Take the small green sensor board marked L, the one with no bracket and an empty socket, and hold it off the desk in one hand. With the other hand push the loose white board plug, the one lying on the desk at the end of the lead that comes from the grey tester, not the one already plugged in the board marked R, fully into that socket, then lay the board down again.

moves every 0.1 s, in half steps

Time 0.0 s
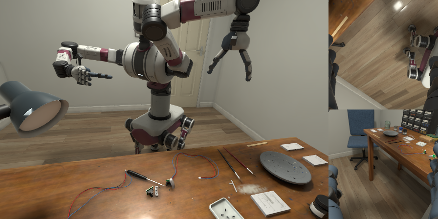C525 R425548437595507468469486406126t500425645i523574647m500574647r477574647e343527529 L567527404500600500415500553126t500576645i523426647m500426647r477426647e491487419

hold
Li500498499r500498499
Li500490495r500490495
Li500486493r500486493
Li500480489r500480489
Li500485491r500485491
Li500487491r500487491
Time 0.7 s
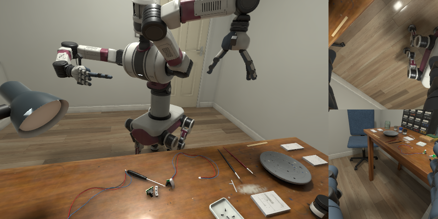C525 R425548437595507468469486406126t500425645i523574647m500574647r477574647e343527529 L567527404500600500415500553126t500576645i523407637m500426647r477407637e491487419

L500500500i500490492r500490492
hold
hold
Ri500503499r500503499 Li500499499r500499499
Ri500511495r500511495
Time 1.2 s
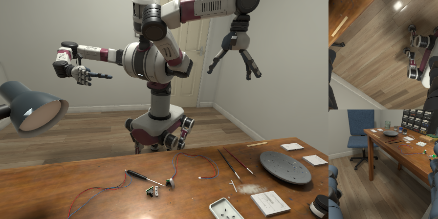C525 R425548437595507468470486406126t500425645i523575646m500574647r477575646e343527529 L567527404500600500415500552126t500576645i523398629m500426647r477398629e491487419

Ri500517491r500517491
Ri500519489r500519489
Ri500517489r500517489
Ri500512491r500512491
Ri500509493r500509493
